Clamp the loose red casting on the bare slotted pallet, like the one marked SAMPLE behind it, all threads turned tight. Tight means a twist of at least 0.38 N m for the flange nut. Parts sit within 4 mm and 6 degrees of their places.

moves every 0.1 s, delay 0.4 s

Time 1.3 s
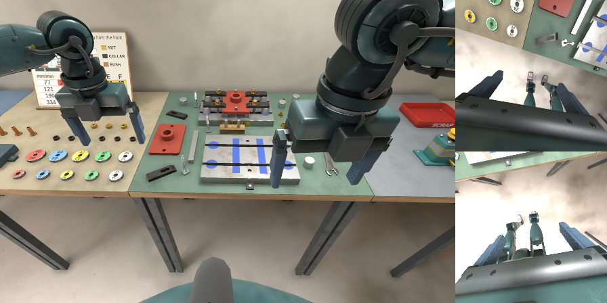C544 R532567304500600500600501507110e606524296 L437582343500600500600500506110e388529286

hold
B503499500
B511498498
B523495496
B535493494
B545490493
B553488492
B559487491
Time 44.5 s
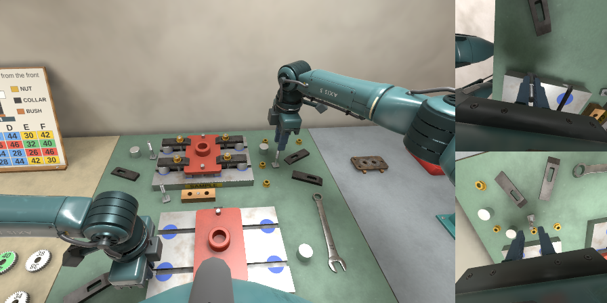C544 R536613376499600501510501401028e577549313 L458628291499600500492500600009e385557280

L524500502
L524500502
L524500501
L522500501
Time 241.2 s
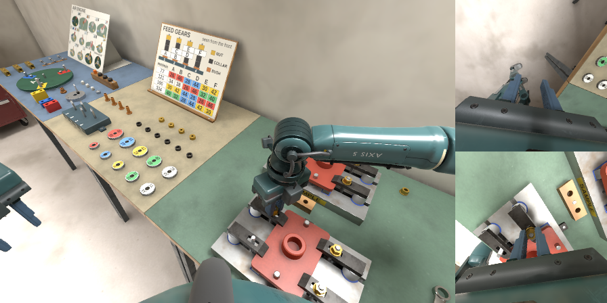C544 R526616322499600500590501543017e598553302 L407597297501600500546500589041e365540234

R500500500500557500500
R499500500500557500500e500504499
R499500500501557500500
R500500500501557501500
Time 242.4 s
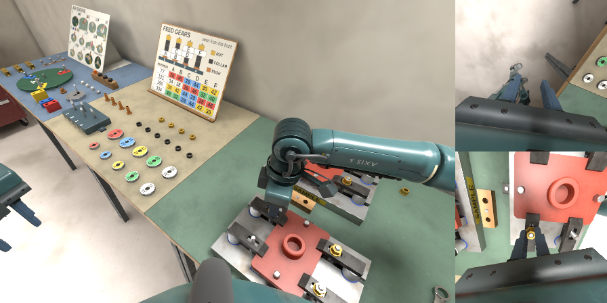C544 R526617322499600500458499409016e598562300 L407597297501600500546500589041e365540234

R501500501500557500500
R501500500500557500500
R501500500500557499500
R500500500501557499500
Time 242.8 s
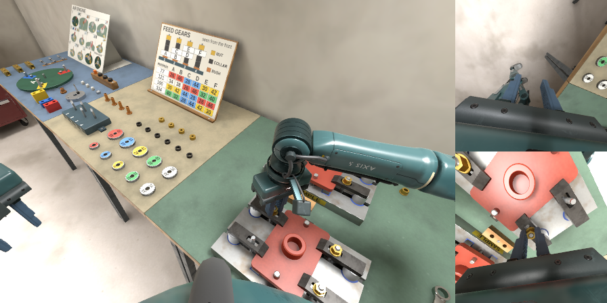C544 R525617322499600500405499470016e598566299 L407597297501600500546500589041e365540234

R500500501501557499500
R500500501500557500500
R500500501500553500500
R500500500501534500500
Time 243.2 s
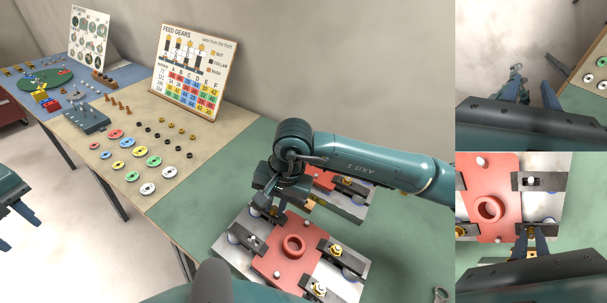C544 R526617322499600499413499550016e597569298 L407597297501600500546500589041e365540234

hold
hold
R501500500500500500500
R500500500500500500510
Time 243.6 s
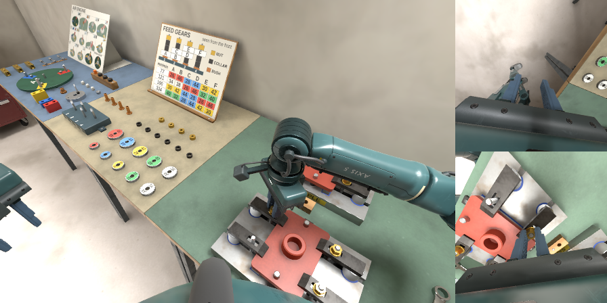C544 R525617322499600499477500597016e595574296 L407597297501600500546500589041e365540234

R500500500500499500509
R500500500500494499500
R500500500500476499500
R500500500500457500500
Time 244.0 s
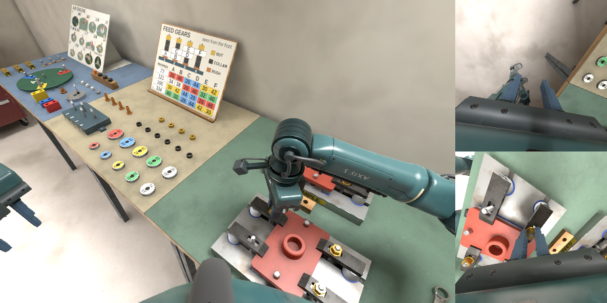C544 R526617322499600500488500599016e595575296 L407597297501600500546500589041e365540234

R500500500500447500500
R500500500500445500500
R500500500500445500500
R500500500500446500500
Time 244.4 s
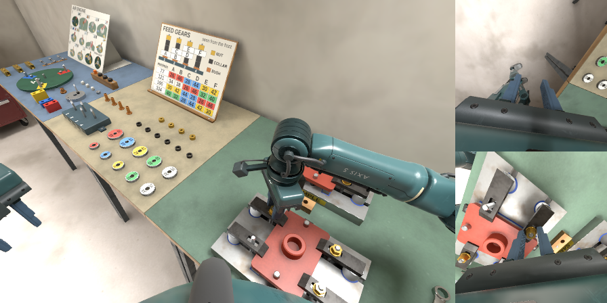C544 R526617322500600500474500596025e595574296 L407597297501600500546500589041e365540234

R500500500500445500500
R500500500500445500500
R500500500500445500500
R500500500500445499500
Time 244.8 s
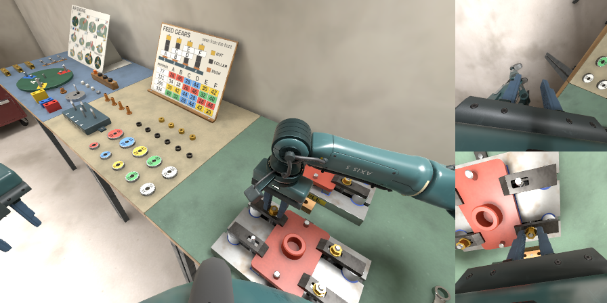C544 R526617322499600500413499550025e597570297 L407597297501600500546500589041e365540234

R500500500500445499500
R500500500499445500500
R500500500499445500500
R500500501500445500500e502489503
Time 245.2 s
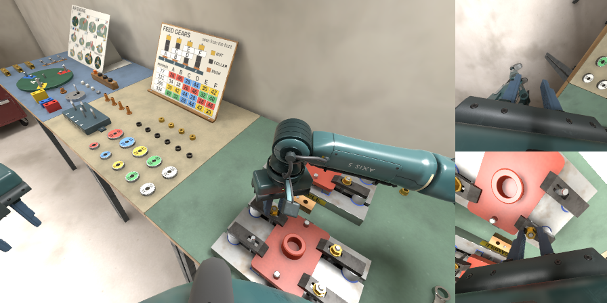C544 R526617322499600500404499472025e598566299 L407597297501600500546500589041e365540234

R500500500500445500500
R500499500500446500500
R500500500500445500500
R500500500500445500500
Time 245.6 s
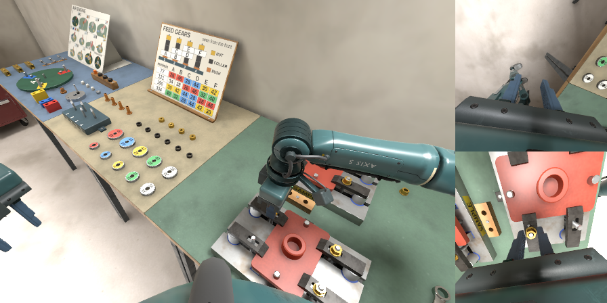C544 R526617322499600500454499411025e598563300 L407597297501600500546500589041e365540234

R500500500500445500500
R500500500500445499500
R500500500500445499500
R500500500500445500500
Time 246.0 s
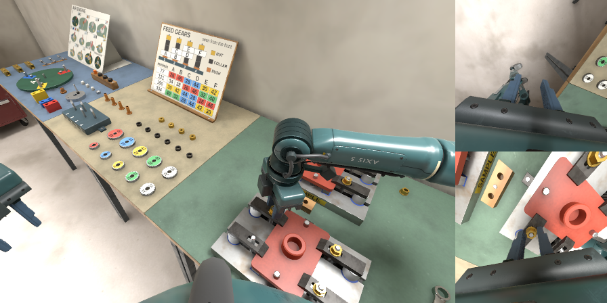C544 R526617322499600500531500405025e598559301 L407597297501600500546500589041e365540234

R500500500499445500500
R500499500500446500500
R500500500500446500500
R500500500500449499500
